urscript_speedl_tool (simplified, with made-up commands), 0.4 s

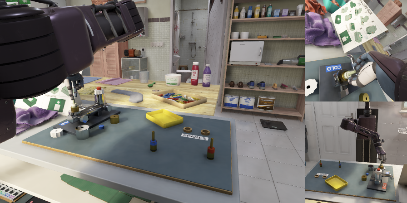R -327 206 743, 0 100 0, -25 0 97, 30, tips 13 18 104, 20 61 105, 5 60 105, -8 34 56, -18 33 51. Base. Camera 1155, 0 30 95, 100 1 0

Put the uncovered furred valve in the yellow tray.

speedl(in_tool([0.000, 0.000, 0.069, 0.00, 0.00, 0.00]), a=5)
rq_move(200)
set_thumb([0.000, 0.016, 0.000])
set_index([0.000, -0.022, 0.000])
set_middle([0.000, -0.017, 0.000])
set_ring([0.000, 0.000, 0.000])
set_little([0.000, 0.000, 0.000])
set_base([0.000, 0.000, 0.000])
